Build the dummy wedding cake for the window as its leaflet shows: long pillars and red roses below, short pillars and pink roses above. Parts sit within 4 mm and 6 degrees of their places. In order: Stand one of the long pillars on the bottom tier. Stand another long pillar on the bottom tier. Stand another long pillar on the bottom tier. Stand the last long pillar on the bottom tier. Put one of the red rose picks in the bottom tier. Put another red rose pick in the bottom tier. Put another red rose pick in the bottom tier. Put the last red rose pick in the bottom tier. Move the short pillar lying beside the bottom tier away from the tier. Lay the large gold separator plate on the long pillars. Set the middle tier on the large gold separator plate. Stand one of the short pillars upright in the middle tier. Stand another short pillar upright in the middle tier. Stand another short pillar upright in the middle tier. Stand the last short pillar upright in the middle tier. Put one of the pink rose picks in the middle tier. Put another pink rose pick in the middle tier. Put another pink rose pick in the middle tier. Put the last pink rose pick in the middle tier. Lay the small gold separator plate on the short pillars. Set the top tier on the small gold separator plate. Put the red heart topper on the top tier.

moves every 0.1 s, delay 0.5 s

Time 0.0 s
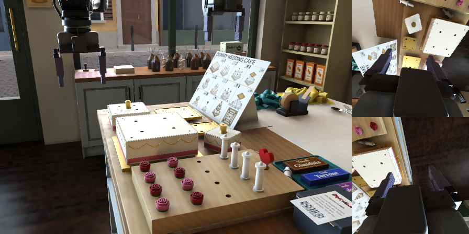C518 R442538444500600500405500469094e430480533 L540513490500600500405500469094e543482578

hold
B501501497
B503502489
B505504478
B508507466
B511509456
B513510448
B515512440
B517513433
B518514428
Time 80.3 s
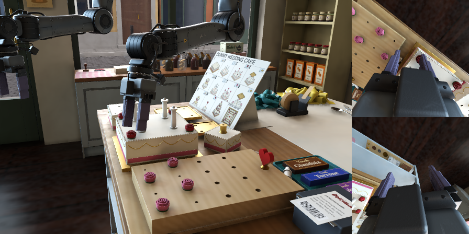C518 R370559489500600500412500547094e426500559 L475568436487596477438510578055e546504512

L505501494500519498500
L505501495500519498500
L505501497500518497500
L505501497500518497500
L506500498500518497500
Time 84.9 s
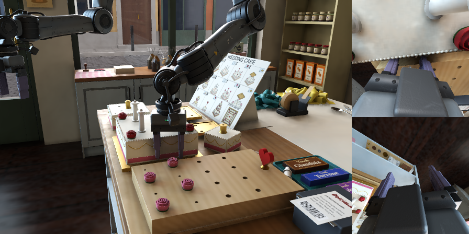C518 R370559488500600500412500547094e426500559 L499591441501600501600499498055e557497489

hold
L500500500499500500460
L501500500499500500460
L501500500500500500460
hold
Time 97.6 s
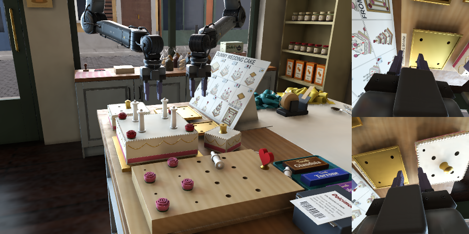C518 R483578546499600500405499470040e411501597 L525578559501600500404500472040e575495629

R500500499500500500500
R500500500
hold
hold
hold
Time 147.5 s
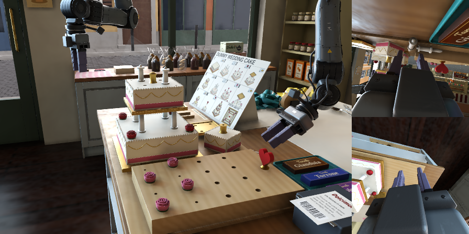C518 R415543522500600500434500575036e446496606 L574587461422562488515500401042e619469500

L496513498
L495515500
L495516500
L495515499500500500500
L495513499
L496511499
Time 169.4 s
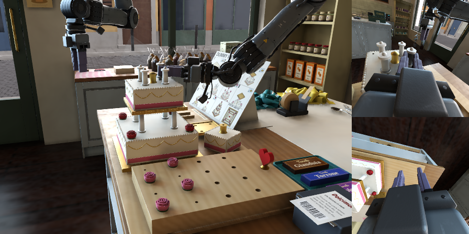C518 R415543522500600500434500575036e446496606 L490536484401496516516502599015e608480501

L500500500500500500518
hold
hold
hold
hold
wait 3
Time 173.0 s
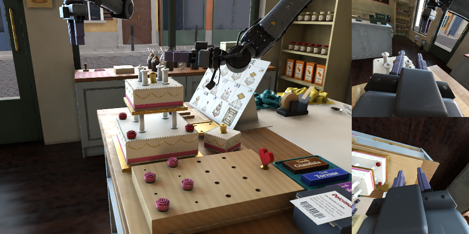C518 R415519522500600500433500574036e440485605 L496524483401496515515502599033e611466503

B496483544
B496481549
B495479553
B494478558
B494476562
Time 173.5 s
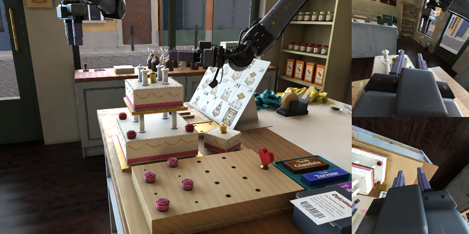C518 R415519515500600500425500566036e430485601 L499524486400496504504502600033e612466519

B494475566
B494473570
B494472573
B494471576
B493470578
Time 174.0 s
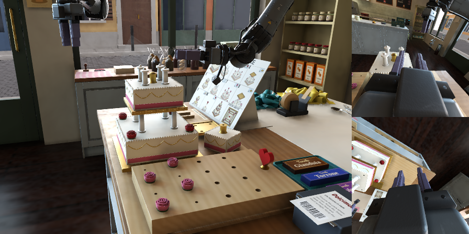C518 R416519504500600500412500548036e413485591 L505524493402497483483502598033e608466548

B493469580
B493468581
B493468583
B493468584
B493468584
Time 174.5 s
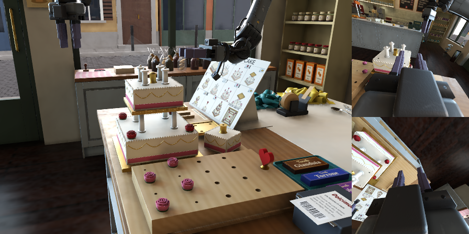C518 R421519488500600500402500522036e394485571 L509524503410497456456502590033e593465585

B493468584
B493468583
B493468582
B493468581
B493469579
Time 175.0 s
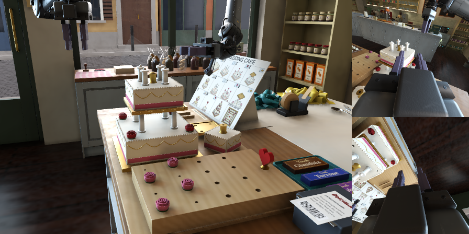C518 R432519474500600500401500490036e380485543 L511524516429497430430502571033e564465620

B494470577
L500500500 B494472574
B494473571
B494474568
B494475564
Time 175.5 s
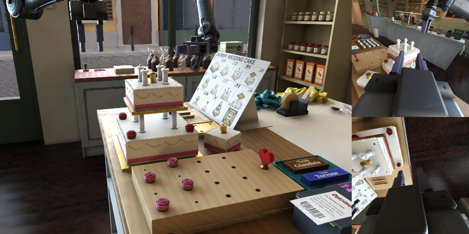C518 R447519463499600500409499459036e375485513 L508524528454497411411502546033e527465644

B494477560
B495479556
B495481551
B495482546
B496484541
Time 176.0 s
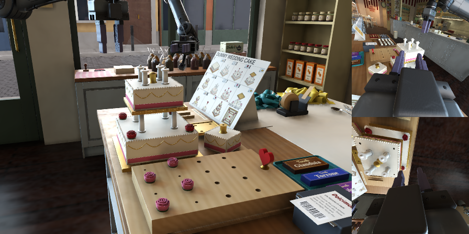C518 R461519459500600500423499436036e379485488 L504524537480497402402502520033e490466654

B497486536
B497489530
B497491524
B498493518
B499495512
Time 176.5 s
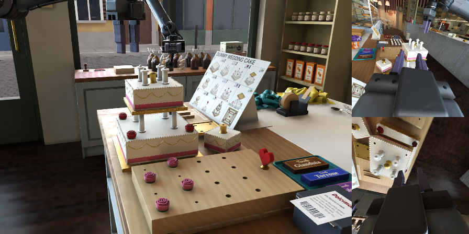C518 R472519458500600500436499423036e386485471 L499524543499497400400502501033e463466655

B499498506
hold
hold
hold
hold
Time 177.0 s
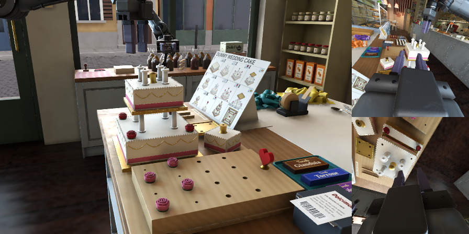C518 R477519458500600500443500418036e390485463 L496524545508496400400502492033e451466653

hold
hold
Re500501508
Re500501516
R500500500500500500507e501501519
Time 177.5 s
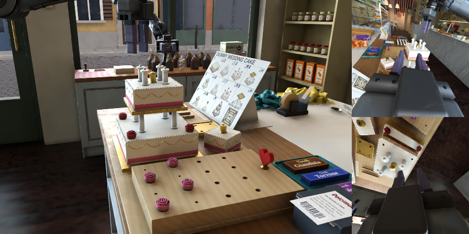C518 R477519458500600500443500418036e390485463 L496524545508496400400502492033e451466653

R504507495e504502516
R509517488500499500500
R515527481500497500500
R520536475500497500500
R522539472500497499500
R522540472500497499500
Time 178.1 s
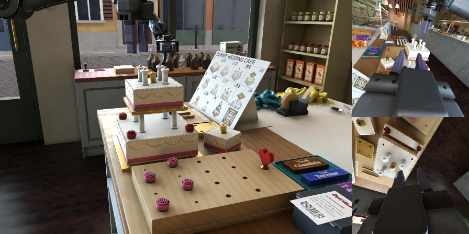C518 R478520457500600500444500417043e391486471 L496524545508496400400502492033e451466653

R522540472499497500500
R523541471499496500500
R522541471499496499500
R520543473499497499500
R517545477499498500500
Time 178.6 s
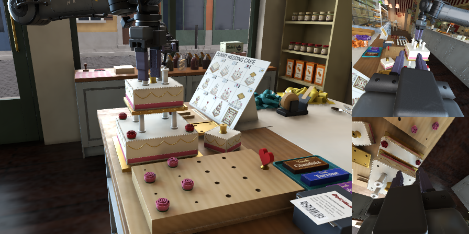C518 R488540444500600501448501414043e404490476 L496524545508496400400502492033e451466653

R514548481499498500500
R509542488
R503532495
R501519498
R500507498500500499500
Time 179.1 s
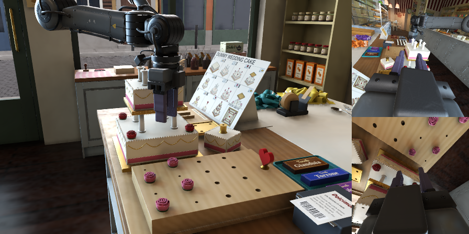C518 R499564430499600500453500412043e422493474 L496524545508496400400502492033e451466653

hold
hold
R500500501
hold
hold
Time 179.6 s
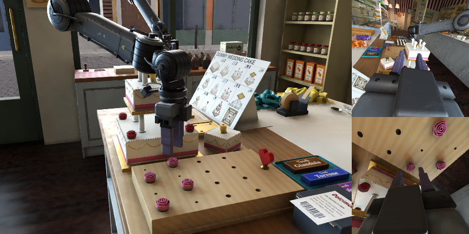C518 R501578426500600500454500411043e429493471 L496524545508496400400502492033e451465653

R500508499
R500516499
R500518500
R500517500
R500515500
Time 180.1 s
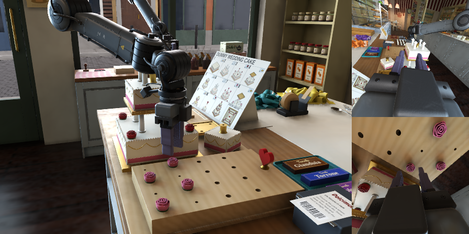C518 R501578426500600500454500411043e429493472 L496524545508496400400502492033e451466653

R500511500
R500506500
hold
hold
hold
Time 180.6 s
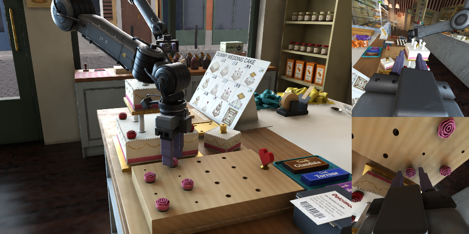C518 R502587426500600500454500411043e433493470 L496524545508496400400502492033e451466653

R499500501500500500460
R500500500500500500460
R500500500500500500460
R500499500500500500463
hold
R500500500
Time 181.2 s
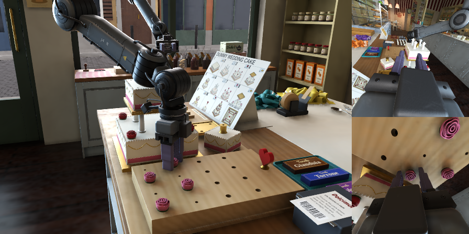C518 R501589426500600500454500411043e433493469 L496524545508496400400502492033e451466653

hold
hold
hold
hold
hold
R500486500
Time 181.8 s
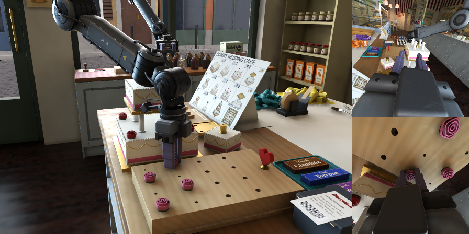C518 R501589426500600500454500411026e433493469 L496524545508496400400502492033e451465653

R500470500
R499459500
R500452500
R501447502500501501500
R502446506500502501500
R506449514500506500500
R510454523500510500500
R515464533501514501500
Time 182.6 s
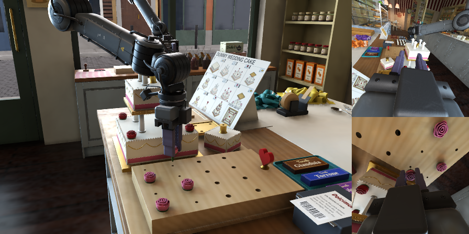C518 R501575426501600500454500411026e427493472 L496524545508496400400502492033e451465653

R518473540501517501500
R517478543500519500500
R513481544500519500500
R508483544501519500500
R504483543501519500500
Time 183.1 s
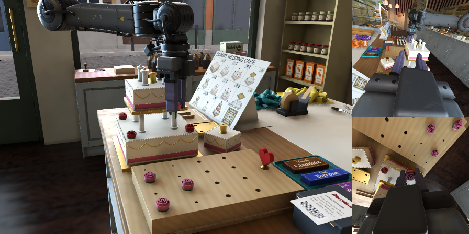C518 R505547434501600499444500417026e422493470 L496524545508496400400502492033e451466653

R499483543501518500500
R495482543500518500500
R489482543500519500500
R484483542501519500500
R480484542501519500500
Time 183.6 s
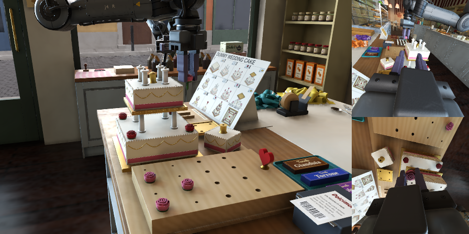C518 R512536458500600500419500442026e424493462 L496524545508496400400502492033e451466653

R478487540501518500500
R479500532501516500500
R481515522501513500500
R483521507500507501500
R487519494
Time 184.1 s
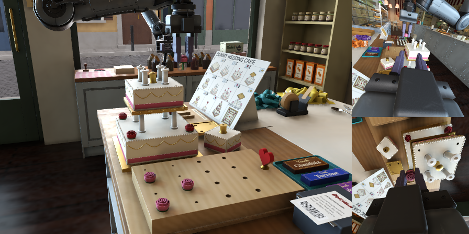C518 R507526482500600500403500474026e425491453 L496524545508496400400502492033e451466653

R494511492
hold
hold
R500500500
hold
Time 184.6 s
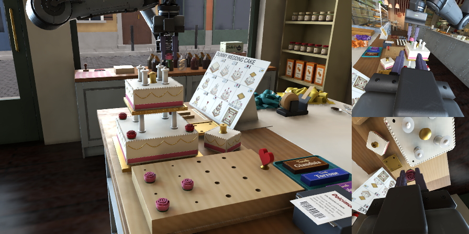C518 R496531493499600500400499497026e420491451 L496524545508496400400502492033e451465653

hold
hold
R499506500500500499500
R499512500
R499512501
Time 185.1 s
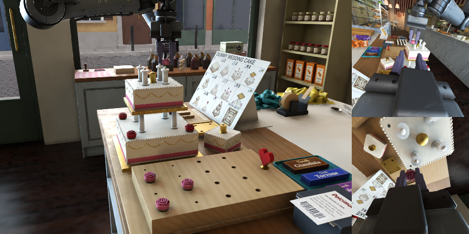C518 R495533492500600500400500497026e419490451 L496524545508496400400502492033e451465653

R500509501
R501509500
R500511499
R500513500
R500512501
R500508500
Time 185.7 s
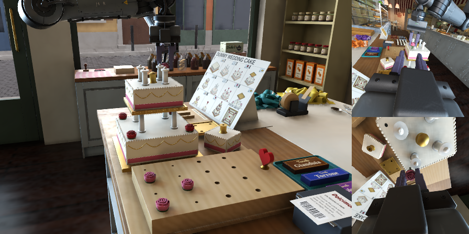C518 R495537492500600500400500497026e417491453 L496524545508496400400502492033e451466653

hold
hold
R500500500
hold
hold
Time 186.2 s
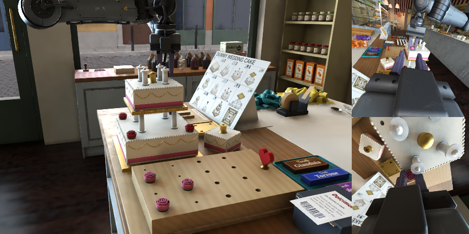C518 R495543492500600500400500496026e415491456 L496524545508496400400502492033e451465653

hold
R500500500500500500514
hold
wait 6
R500488500500500500504
R501474502
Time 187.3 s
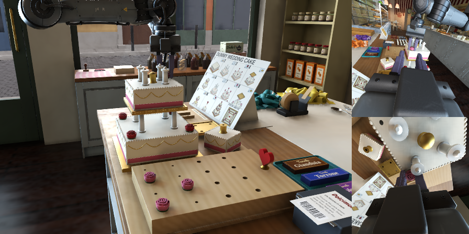C518 R495543492500600500400500496039e415491456 L496524545508496400400502492033e451466653

R503464510
R504460515
R502464498499498500500
R498472473497497500500
R495489456496496500500
R495505450496496499500
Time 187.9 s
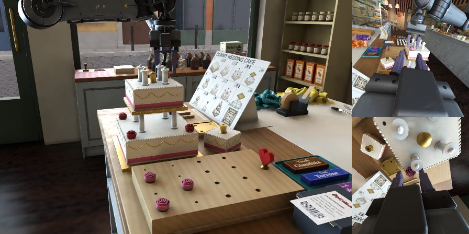C518 R495535493501600500400501497044e420491451 L496524545508496400400502492033e451465653

R495514449495496499500
R495516448494495499500
R496516448495495499500
R496517448495496499500
R496517448494496499500
